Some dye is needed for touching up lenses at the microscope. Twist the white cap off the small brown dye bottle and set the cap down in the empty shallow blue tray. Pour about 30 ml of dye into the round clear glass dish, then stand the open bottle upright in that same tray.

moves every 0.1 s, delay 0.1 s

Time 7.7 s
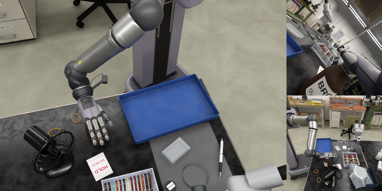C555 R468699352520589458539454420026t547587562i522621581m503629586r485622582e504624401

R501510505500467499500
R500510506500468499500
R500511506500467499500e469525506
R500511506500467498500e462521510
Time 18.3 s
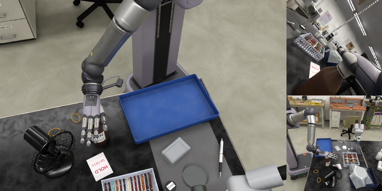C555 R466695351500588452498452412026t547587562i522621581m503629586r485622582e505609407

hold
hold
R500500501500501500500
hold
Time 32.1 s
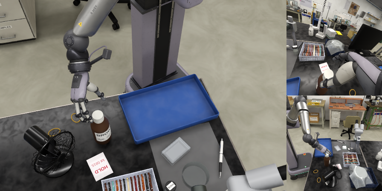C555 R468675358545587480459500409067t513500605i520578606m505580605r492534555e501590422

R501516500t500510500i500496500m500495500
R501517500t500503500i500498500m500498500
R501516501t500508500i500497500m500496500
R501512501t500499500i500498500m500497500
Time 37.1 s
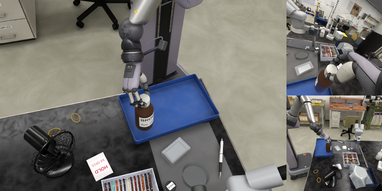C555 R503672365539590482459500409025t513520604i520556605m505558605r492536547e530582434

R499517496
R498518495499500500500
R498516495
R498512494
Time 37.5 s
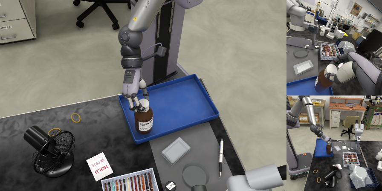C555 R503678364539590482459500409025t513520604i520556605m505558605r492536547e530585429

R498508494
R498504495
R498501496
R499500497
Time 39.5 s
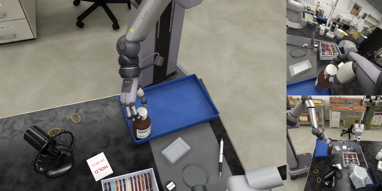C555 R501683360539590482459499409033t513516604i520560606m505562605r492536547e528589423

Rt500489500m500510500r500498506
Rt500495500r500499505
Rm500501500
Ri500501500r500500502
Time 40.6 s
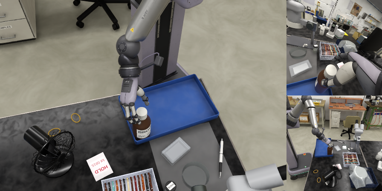C555 R501682360539590482459500409060t513502605i520575606m505575605r492534555e528589424

R501480502
R501479501
R500483501
R500487500
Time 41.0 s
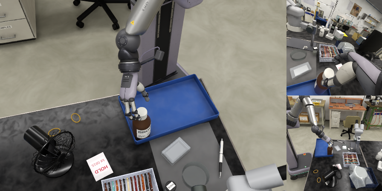C555 R501676360539590482459499409060t513502605i520575606m505575605r492534555e527585428

R500492501
hold
hold
hold
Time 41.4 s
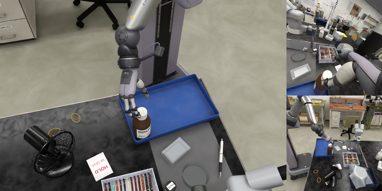C555 R501673360539590482459499409060t513502605i520575606m505575605r492534555e527583430

Ri500501500
Rt514506501i500508498m500504500r500500501
Rt537528495i501519495m500514500r500499513
Rt546549481i502535484m499533495r497521540
Rt531563466i502535480m498541487r494564540
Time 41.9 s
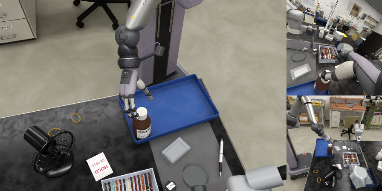C555 R501673360539590482459499409057t539517604i521589603m505585606r492532564e527583430

Rt499560462m498532485r494582514
Rt487539474i500510491r496567485
Ri500504495m500509492r499532481
Rt495506495i500501499m500506494
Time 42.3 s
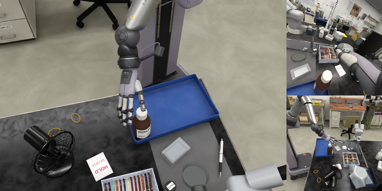C555 R501673360539590482459499409026t553583565i522619584m503623591r485616588e527583430

Rt495503499r500503497
Re484494505
Rt497501501m500501499e466488510
Rt499500500i500500499e451485515
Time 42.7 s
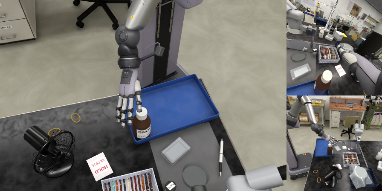C555 R501673360539590482459499409024t547587562i522619583m504628586r485621582e526583431

Re447488515
Re449493515
Ri500503497e454497513
R502500500500500501500e464500510
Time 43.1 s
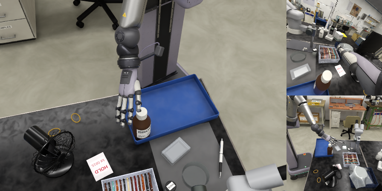C555 R501673360539590481459499409023t547587562i522617585m504629586r485621582e509578436

R502503499498501505500
R503507498496502510500i500500499
R505514495491504519500i500500499
R507522493488506527500i500500499
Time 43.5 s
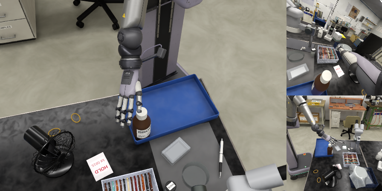C555 R501674359533592479458494410024t547587562i522619584m504629586r485621582e507579436

R507531490485508533500i500499500
R506538490486508535500i500503497e619595482
R505537492488507530500e589594494
R504531495491506522500e557574502
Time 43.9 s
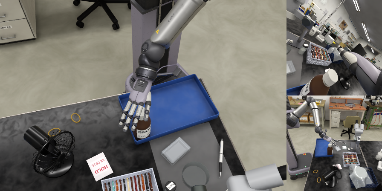C555 R502685355495593463458464416024t547587562i522618585m504629586r485621582e550599426

R502519498494504513500i500500499
R501509500i500500499
hold
Ri500499500
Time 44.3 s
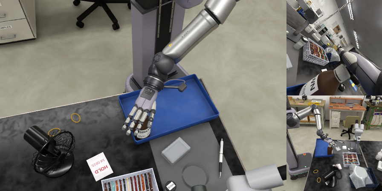C555 R502692354480588457461453421024t547587562i522618585m504629586r485621582e565619427

Ri501503496
hold
hold
hold
R499498501i500499500
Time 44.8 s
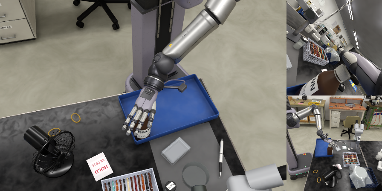C555 R502692354480588457461453421024t547587562i522618584m504629586r485621582e565619427

hold
Ri500503496
hold
hold
R501502501
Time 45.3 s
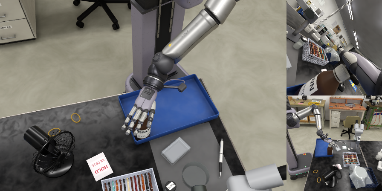C555 R502691354480588457461453421024t547587562i522618585m504629586r485621582e565619427

R501506502e498500497
R501511501i500499500e495501493
R501515501e493501491
R501516501i500503497e494504491
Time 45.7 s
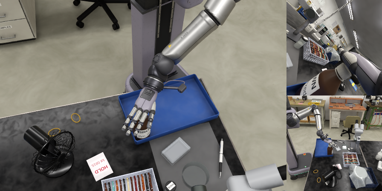C555 R502693354479588457461453421024t547587562i522618585m504629586r485621582e564619426

R501515501e495506492
R501513500e495504492
R501512500i500500499e494503492
R500514500i500500499e494504492
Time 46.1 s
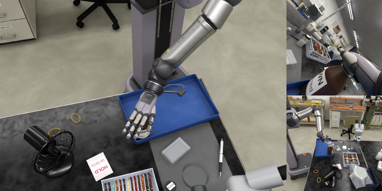C555 R502697354479588457461452421025t547587562i522620583m504629586r485621582e562620423

R500515500e494504493
R501515500501497500500i500499500e493503492
R501516500501494500500i501503496e489502489
R502516500501490500500e485500486
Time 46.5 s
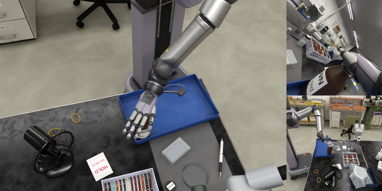C555 R502698354480588457461452421023t547587562i522617586m504629586r485621582e559618421

R502516501501488501500e483502485
R503516501500486501500e484505485
R503517501500484500500i500499500e487510485
R504521501500483500500e487516483
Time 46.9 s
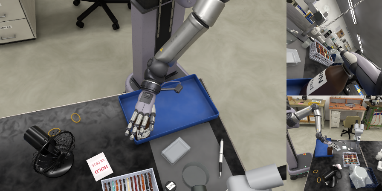C555 R503698354485588455472453417024t547587562i522618584m504629586r485621582e554614418

R503525501500482500500i500503496e487521481
R503527501501481500500e487524481
R503527501501481500500e487525482
R503525501501481500500i500503496
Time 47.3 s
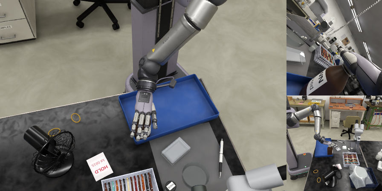C555 R504698355494588452489452413024t547587562i522618585m504629586r485621582e549615414

R503521501500481500500
R503516501500482500500i500499500
R502512501500483499500i500502497
R502510501500485499500
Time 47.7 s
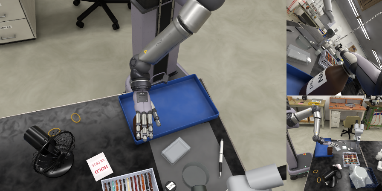C555 R505698356504588453507453412024t547587562i522618585m504629586r485621582e546617412

R502509501500488499500
R501509501499492499500
R501509500
hold
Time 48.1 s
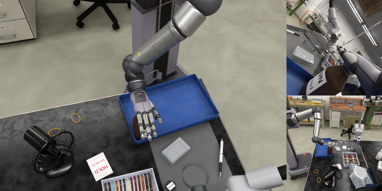C555 R506698356510588454520453414024t547587562i522618585m504629586r485621582e544618410

R501510500500499500500
Ri500499500
R501509500i501502497
R501507500
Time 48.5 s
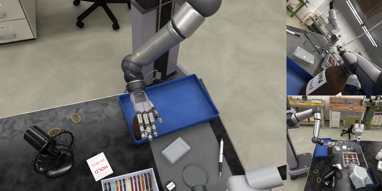C555 R506697356511588454521452415024t547587562i522618585m504629586r485621582e543619409

R501503500
R501497501i500503496
R501491501500501499500
R500485501500505499500
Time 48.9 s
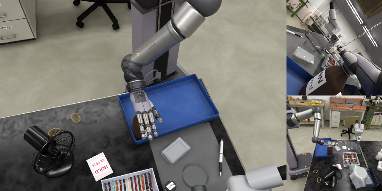C555 R506697356511588454521453414024t547587562i522618585m504629586r485621582e543618410

R499482500499512500500
R497485499499523500500e521485519
R496490497500533501500e530489525
R495495497500539500500e534494528
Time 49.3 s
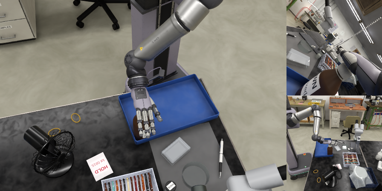C555 R505692356506588453510453413024t547587562i522618585m504629586r485621582e546613414

R494497498500540500500e529494526
R495499500500534500500e519495520
R497500501500525500500e511496513
R499500501500514500500
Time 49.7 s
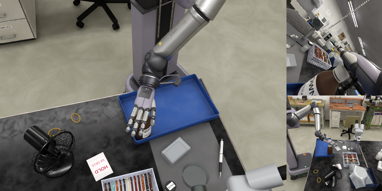C555 R503691354485588455471453417024t547587562i522618585m504629586r485621582e556610422

hold
Ri500499500
Ri500502497
hold
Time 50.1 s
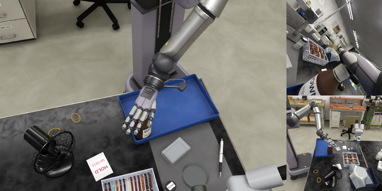C555 R502691355480588457461453421024t547587562i522618585m504629586r485621582e557610424

R501500501
R501503501
R501506501e496501495
R501510501e495502493
R501513500e494504491
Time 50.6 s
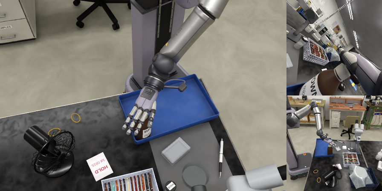C555 R502692355480588457461453421024t547587562i522618585m504629586r485621582e557611424

R501515500e497508492
R501514501
R501513501
R501511501
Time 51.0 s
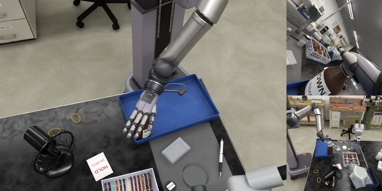C555 R502697354480588457461453421024t547587562i522618585m504629586r485621582e556613421

R501512501
R500513501
R500514501501498500500
R500515500501494500500
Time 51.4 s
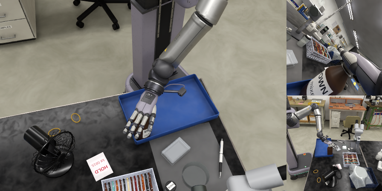C555 R502698354480588457461452421024t547587562i522618585m504629586r485621582e556614420

R501515500501490500500i500499500
R501515500501487501500i501502497
R501516500500486501500
R501516500500485500500
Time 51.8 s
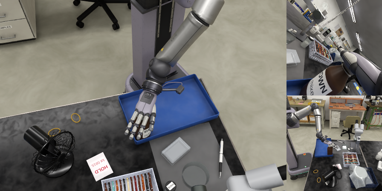C555 R503698355484588456468453418023t547587562i522617586m504629586r485621582e552612418

R502519501500485500500i500503496
R502524501500484500500
R504532501500483500500
R505540501501482500500
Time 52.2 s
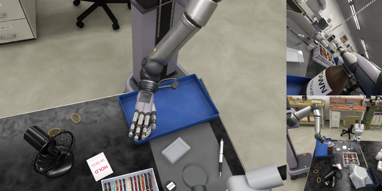C555 R504698355491588453483452414024t547587562i522618585m504629586r485621582e548612415

R504541501501486500500
R499504494501501500500
hold
hold
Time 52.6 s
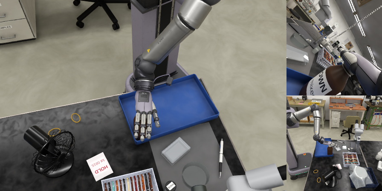C555 R505698355497588453495453412024t547587562i522618585m504629586r485621582e545613413

hold
R499506501i500499500
Ri500502497
R500504500
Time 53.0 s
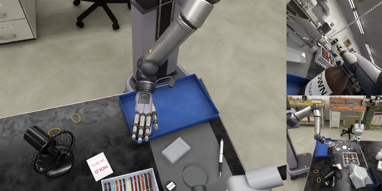C555 R504697354495588453491452413024t547587562i522618585m504629586r485621582e546612414

hold
R500503500
R500502500
R500501500
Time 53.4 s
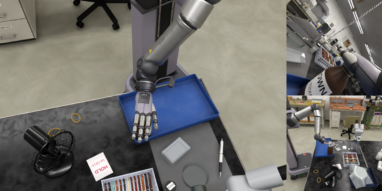C555 R504697354495588452491452413024t547587562i522618585m504629586r485621582e546612414

R500500500
hold
R500499501
R500497501
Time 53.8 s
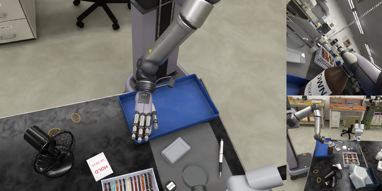C555 R504697353495588452491452413024t547587562i522618585m504629586r485621582e546611414

R500493501500501500500
R500490501500502500500
R500487502500507500500
R500486503500513500500
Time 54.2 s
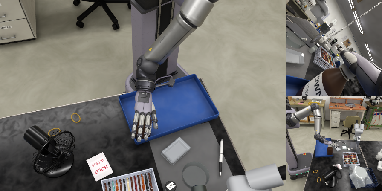C555 R504695353495588453490452413024t547587562i522618585m504629586r485621582e546610415

R499489503501518500500
R498492502501522500500i500499500
R497495502500521500500i501502497
R498498501500517500500
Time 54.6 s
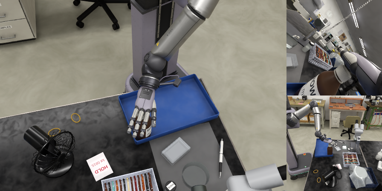C555 R503692354486588455474453416024t547587562i522618585m504629586r485621582e551607421

R499499502500511500500
Ri500503496
hold
hold
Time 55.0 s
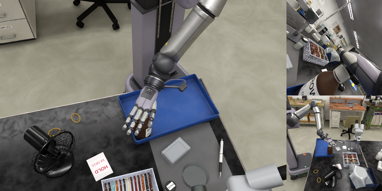C555 R502691354480588458461453421024t547587562i522618585m504629586r485621582e557609424

R501500500e498499498
R501503500e496499496
R501507501e495500494
R501512502e493503492
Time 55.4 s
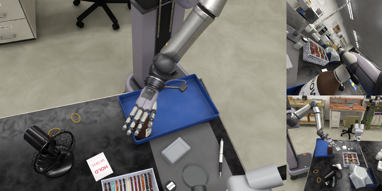C555 R503692354480588458461453421024t547587562i522618585m504629586r485621582e556609424

R501516502e495508491
R501517502e497512491
R500517501499500500500i500499500e500514491
R501515501i500502497
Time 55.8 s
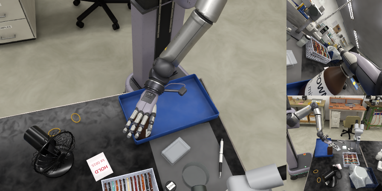C555 R503697355479588458461453421024t547587562i522618585m504629586r485621582e555611421

R501515502499500500500
R500517501
R500519501500500500500
R500521501500499500500
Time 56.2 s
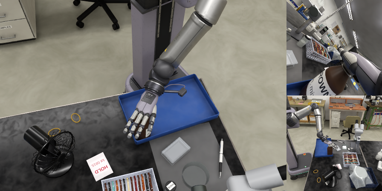C555 R503698354480587456461451422024t547587562i522618585m504629586r485621582e555613420

R501523502499497500500
R501523501500495500500
R501524501500493501500
R501524501500492501500
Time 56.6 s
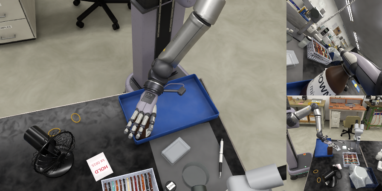C555 R503698355482587455464451420024t547587562i522618585m504629586r485621582e554613419

R501524500500490501500
R501524500500490500500
R499503496500501500500
R499503496500505500500
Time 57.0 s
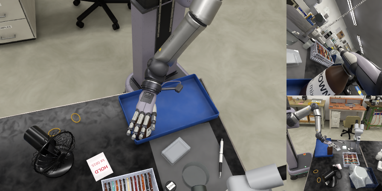C555 R504698355486588454472452417024t547587562i522618585m504629586r485621582e551612417

hold
hold
Ri500499500
R500503500i501502497
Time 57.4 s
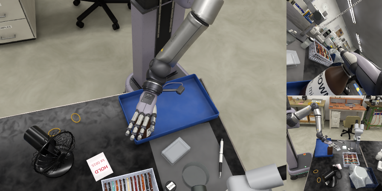C555 R503697354483588455468452418024t547587562i522618585m504629586r485621582e552611419

hold
R500502500
R500501500i500503496
R500500501
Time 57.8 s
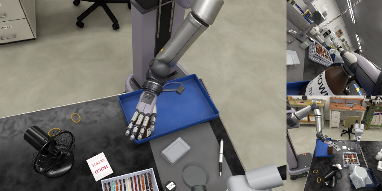C555 R503697354483588455468452418024t547587562i522618585m504629586r485621582e552612419

R500499500
R500498500
R500497500
R500493501
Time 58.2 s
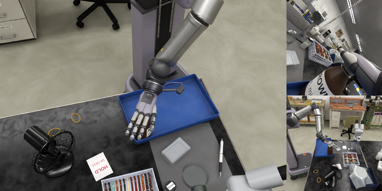C555 R503697354483588455468452418024t547587562i522618585m504629586r485621582e552611419

R500489502500501500500
R500486503500503500500
R500487503501505500500
R500489503501506500500
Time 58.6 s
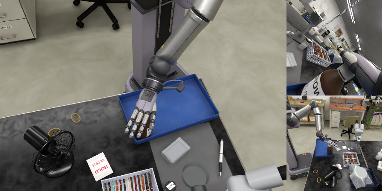C555 R503694354482588455466452419024t547587562i522618585m504629586r485621582e552609420

R500492502501506500500
Ri500499500
R500498501500503500500i500502497
hold
